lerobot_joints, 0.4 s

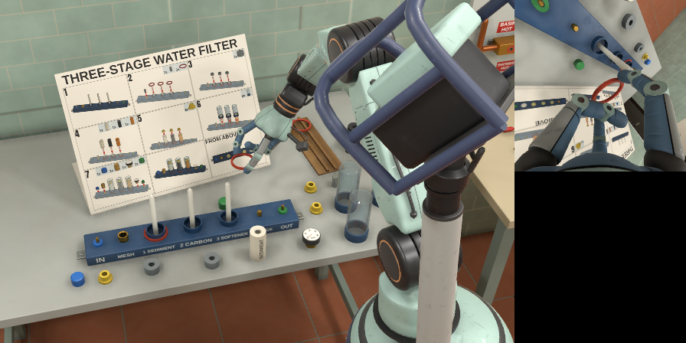R joints 53 30 102 50 58 -124, 403 -310 175, 44 36 -82, 64 52 57, 54, tips 0 29 102, 35 17 149, -34 17 149. Torso joints 290. Base. Camera -3 930 1266, 22 -72 -65, -95 -30 1
{"j1.pos": 52.7, "j2.pos": 30.1, "j3.pos": 101.7, "j4.pos": 49.5, "j5.pos": 57.6, "j6.pos": -124.4, "grip.pos": 38, "thumb_x.pos": 0.0, "thumb_y.pos": 28.6, "thumb_z.pos": 102.1, "index_x.pos": 35.0, "index_y.pos": 17.2, "index_z.pos": 148.9, "middle_x.pos": -33.6, "middle_y.pos": 16.6, "middle_z.pos": 149.0, "t1.pos": 289.8, "forward.pos": 0.0, "left.pos": 0.0, "turn_left.pos": 0.0}

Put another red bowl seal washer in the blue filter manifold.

{"j1.pos": 47.4, "j2.pos": 32.4, "j3.pos": 99.6, "j4.pos": 46.0, "j5.pos": 61.8, "j6.pos": -131.2, "grip.pos": 27, "thumb_x.pos": 0.0, "thumb_y.pos": 28.3, "thumb_z.pos": 101.4, "index_x.pos": 25.7, "index_y.pos": 15.5, "index_z.pos": 147.6, "middle_x.pos": -24.2, "middle_y.pos": 15.0, "middle_z.pos": 147.5, "t1.pos": 289.8, "forward.pos": 0.0, "left.pos": 0.1, "turn_left.pos": 0.0}
